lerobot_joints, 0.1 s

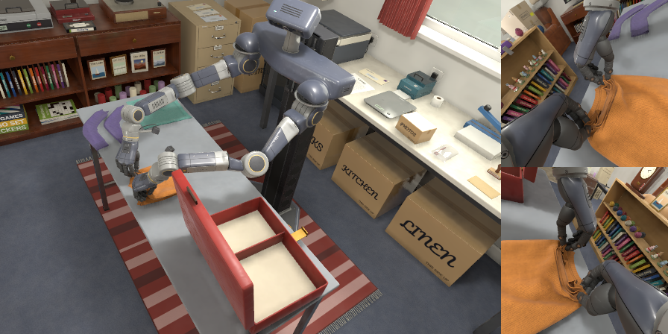R joints 14 69 -63 39 75 -62 -25, 668 -82 49, -14 2 -99, 74 67 -9, 0, tips 16 43 122, 21 59 125, 4 57 125, -12 52 122, -27 54 110. L joints 8 67 -54 36 67 -63 -23, 670 46 50, -14 -3 -99, -74 67 9, 0, tips 16 -43 121, 20 -58 125, 4 -55 123, -13 -53 122, -28 -56 110. Torso joints 510. Base. Camera 998 962 1120, -49 -54 -68, -81 57 13
{"right_j1.pos": 13.8, "right_j2.pos": 68.8, "right_j3.pos": -62.9, "right_j4.pos": 38.8, "right_j5.pos": 74.8, "right_j6.pos": -61.8, "right_j7.pos": -24.8, "right_grip.pos": 0, "right_thumb_x.pos": 16.2, "right_thumb_y.pos": 42.6, "right_thumb_z.pos": 122.4, "right_index_x.pos": 20.8, "right_index_y.pos": 58.7, "right_index_z.pos": 125.5, "right_middle_x.pos": 4.4, "right_middle_y.pos": 56.8, "right_middle_z.pos": 124.9, "right_ring_x.pos": -12.3, "right_ring_y.pos": 52.4, "right_ring_z.pos": 121.5, "right_little_x.pos": -27.3, "right_little_y.pos": 54.4, "right_little_z.pos": 109.5, "left_j1.pos": 7.5, "left_j2.pos": 67.4, "left_j3.pos": -54.5, "left_j4.pos": 36.2, "left_j5.pos": 66.8, "left_j6.pos": -62.8, "left_j7.pos": -22.9, "left_grip.pos": 0, "left_thumb_x.pos": 15.6, "left_thumb_y.pos": -43.0, "left_thumb_z.pos": 121.3, "left_index_x.pos": 20.4, "left_index_y.pos": -58.0, "left_index_z.pos": 124.6, "left_middle_x.pos": 4.2, "left_middle_y.pos": -55.2, "left_middle_z.pos": 123.4, "left_ring_x.pos": -12.9, "left_ring_y.pos": -53.5, "left_ring_z.pos": 121.9, "left_little_x.pos": -27.8, "left_little_y.pos": -56.0, "left_little_z.pos": 109.5, "t1.pos": 510.3, "forward.pos": 0.0, "left.pos": 0.0, "turn_left.pos": 0.0}

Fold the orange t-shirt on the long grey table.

{"right_j1.pos": 13.5, "right_j2.pos": 68.6, "right_j3.pos": -62.7, "right_j4.pos": 37.9, "right_j5.pos": 74.8, "right_j6.pos": -61.5, "right_j7.pos": -25.6, "right_grip.pos": 0, "right_thumb_x.pos": 16.9, "right_thumb_y.pos": 54.2, "right_thumb_z.pos": 118.1, "right_index_x.pos": 20.3, "right_index_y.pos": 47.8, "right_index_z.pos": 121.4, "right_middle_x.pos": 4.6, "right_middle_y.pos": 52.2, "right_middle_z.pos": 122.7, "right_ring_x.pos": -12.3, "right_ring_y.pos": 52.3, "right_ring_z.pos": 121.5, "right_little_x.pos": -27.2, "right_little_y.pos": 54.3, "right_little_z.pos": 109.5, "left_j1.pos": 6.9, "left_j2.pos": 67.6, "left_j3.pos": -54.3, "left_j4.pos": 34.6, "left_j5.pos": 67.0, "left_j6.pos": -62.7, "left_j7.pos": -23.7, "left_grip.pos": 0, "left_thumb_x.pos": 16.8, "left_thumb_y.pos": -52.7, "left_thumb_z.pos": 117.4, "left_index_x.pos": 20.1, "left_index_y.pos": -49.6, "left_index_z.pos": 121.5, "left_middle_x.pos": 4.3, "left_middle_y.pos": -54.1, "left_middle_z.pos": 122.9, "left_ring_x.pos": -12.9, "left_ring_y.pos": -53.4, "left_ring_z.pos": 121.9, "left_little_x.pos": -27.8, "left_little_y.pos": -56.3, "left_little_z.pos": 109.6, "t1.pos": 510.3, "forward.pos": -0.1, "left.pos": 0.0, "turn_left.pos": 0.0}
